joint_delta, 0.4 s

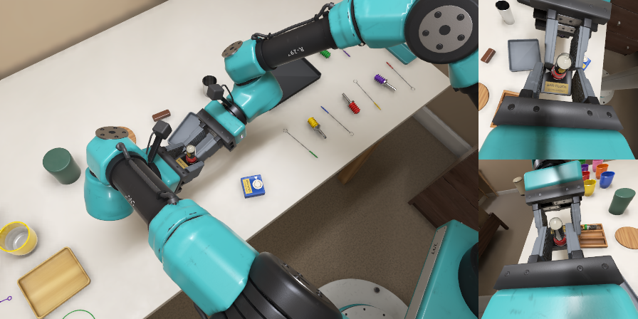R joints -1 53 81 78 57 49, 713 -20 165, 25 95 -20, 97 -25 0, 26. L joints -8 60 61 39 73 70, 721 6 150, -22 -82 -53, -97 26 1, 50. Camera 481 272 872, 18 -41 -90, -86 -51 5

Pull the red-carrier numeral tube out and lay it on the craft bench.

R496504495502497502500 L500500500500500500490
